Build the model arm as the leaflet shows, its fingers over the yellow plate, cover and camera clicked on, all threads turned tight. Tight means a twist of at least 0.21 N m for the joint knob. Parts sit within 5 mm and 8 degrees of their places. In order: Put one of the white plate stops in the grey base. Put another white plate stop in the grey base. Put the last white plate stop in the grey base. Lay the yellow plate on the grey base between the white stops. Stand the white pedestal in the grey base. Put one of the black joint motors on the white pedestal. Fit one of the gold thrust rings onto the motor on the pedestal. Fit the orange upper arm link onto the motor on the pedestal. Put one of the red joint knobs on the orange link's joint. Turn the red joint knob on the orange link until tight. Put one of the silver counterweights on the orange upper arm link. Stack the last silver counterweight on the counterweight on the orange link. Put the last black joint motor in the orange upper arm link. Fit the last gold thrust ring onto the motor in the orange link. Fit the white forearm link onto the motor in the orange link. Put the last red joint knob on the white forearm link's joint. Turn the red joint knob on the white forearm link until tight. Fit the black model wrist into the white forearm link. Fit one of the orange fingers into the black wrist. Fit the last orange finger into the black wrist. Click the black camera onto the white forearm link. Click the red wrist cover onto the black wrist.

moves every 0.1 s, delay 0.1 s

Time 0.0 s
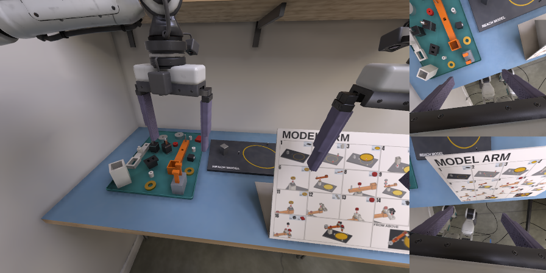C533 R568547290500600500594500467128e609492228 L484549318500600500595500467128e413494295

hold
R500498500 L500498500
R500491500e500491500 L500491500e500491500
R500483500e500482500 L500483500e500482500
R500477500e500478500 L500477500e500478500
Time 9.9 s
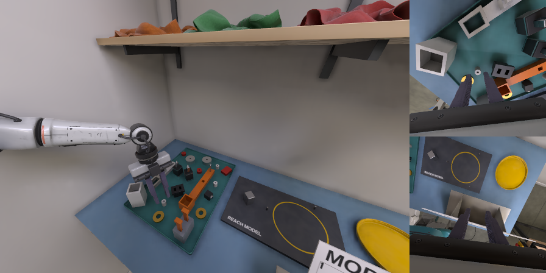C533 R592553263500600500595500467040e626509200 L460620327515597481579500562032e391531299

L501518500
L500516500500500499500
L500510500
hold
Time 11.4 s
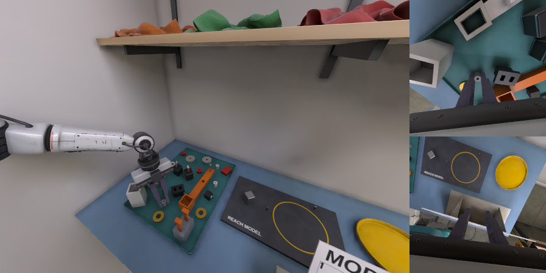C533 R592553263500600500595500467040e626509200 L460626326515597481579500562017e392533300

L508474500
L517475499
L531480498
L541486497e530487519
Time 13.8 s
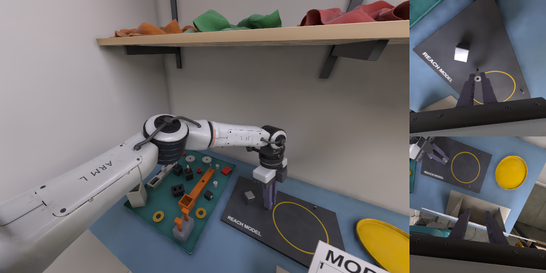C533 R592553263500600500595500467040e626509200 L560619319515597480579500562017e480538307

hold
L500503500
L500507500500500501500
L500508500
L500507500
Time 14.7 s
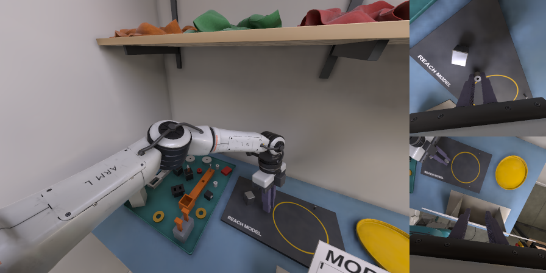C533 R592553263500600500595500467040e626509200 L560624319515597481579500562017e481542307

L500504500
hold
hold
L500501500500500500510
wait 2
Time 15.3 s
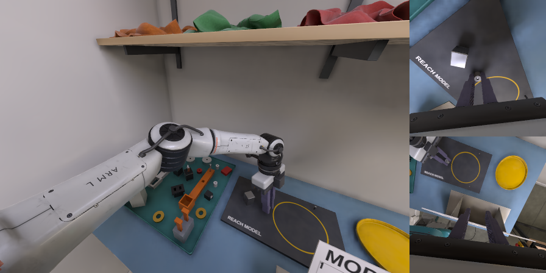C533 R592553263500600500595500467040e626509200 L560626319515597481579500562017e481543306

hold
hold
hold
R495503503499503500500 L500494500e500492500
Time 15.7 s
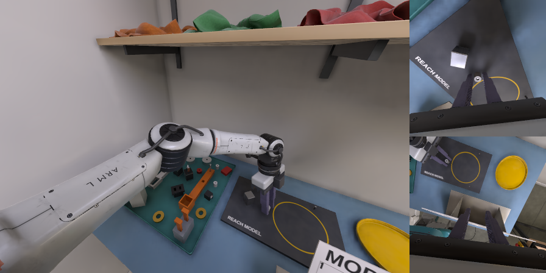C533 R592553263500600500595500467040e626509200 L560626319515597481579500562027e481543306

R486508508498508501500 L500483500
R476515513497514502500 L497476500501500500500
R466522518496520502500e489483527 L490475500
R461525522495524503488e485481533 L479475499501500501513
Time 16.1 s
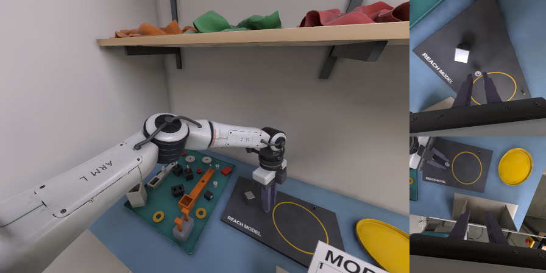C533 R582560269497600495586500449040e623504209 L558617319515597482579500562027e478536308

R459525525495524504500e484486536 L466473498501500502500
R461526527496524505500e484491537 L457473497502500502500
R463526530497525505500e484496536 L454473497502500502500
R465526533497525506500e485500535 L454474496501500502500
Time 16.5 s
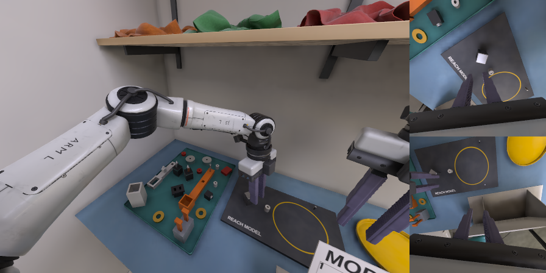C533 R565571281489599490561499421028e615499226 L540605318513598486579499562040e460522313

R468527536498525507500e485503534 L454474496501500503500
R471526538499525507500 L454474497501500503500
R475526541499524506500 L454474497501500503500
R478526544499524507500 L453474497502500503500
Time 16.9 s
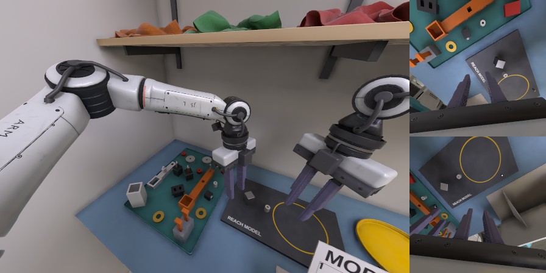C533 R552583297477597492527499404028e608502242 L520594316510599489578499562040e440513313

R481525546500525507500 L454474497502500503500
R484525547501525506500 L454474497501501503500e460486487
R485524549502525506500e486515523 L453474497501501503500
R485523550502525507500e485515522 L453474497502500503500
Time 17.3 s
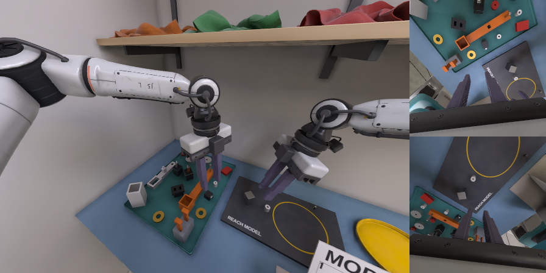C533 R545593315468595500495499400028e604507251 L502583315508599492579499562040e426508309

R485522550503525507500e484516521 L454473497502500503500
R485522550504525506500e482516521 L454474497501500503500
R483520551504525506500e479516521 L454474497501500503500
R481518550504525506500 L454473497502500503500
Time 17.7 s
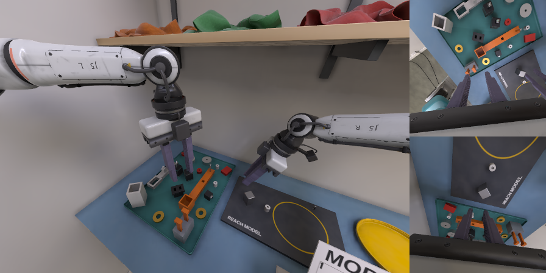C533 R537605340461590519454499411028e593517264 L479570314504600496579499562040e403506298

R479516550505525505500 L453473497502500503500
R476512550506525504500 L453474497502500503500
R474510549506525504500e463514518 L454474498
R473510547506524504500e462520516 L460477498501500502500
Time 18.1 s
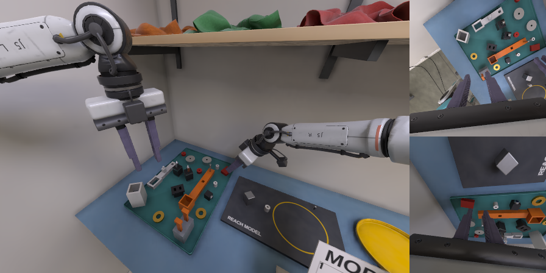C533 R526611361466586538424499435028e578523273 L459558313502600499579499562040e389510289

R474514544506524503500e459524513 L471483498501500503500
R480516535506520502500e463523510 L482490499
R488517523505513502500e475521506 L492496500
R496513512503508501500e488516503
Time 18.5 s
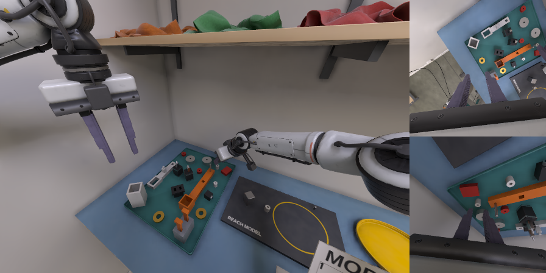C533 R517618376475582552409499458028e563534278 L450554312500600500579500562040e385512285

R500506505
hold
hold
L500500500
R500503500
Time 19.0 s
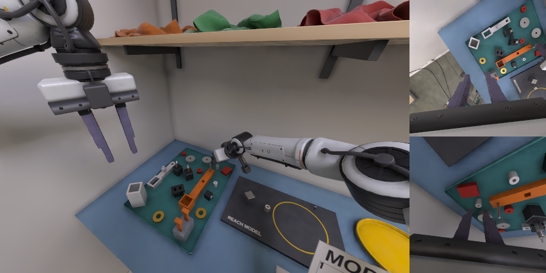C533 R517619377477581554408500461028e562536278 L450553312500600500579500562040e385511285

R500507500
R500512501501500499500
R500515501e501515501
R500514501e503518499
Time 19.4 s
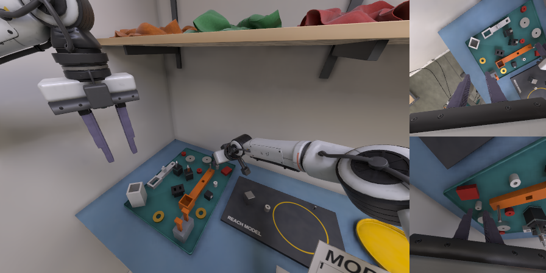C533 R517622377478581554408500461028e561538278 L450553312500600500579500562040e385511285

R501511501
R500507500
hold
R500501500
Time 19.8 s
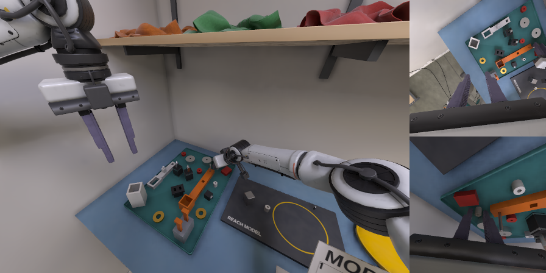C533 R517628377478581555408501461028e562544278 L450553312500600500579500562040e385511285

hold
R500500500500499500472
hold
hold
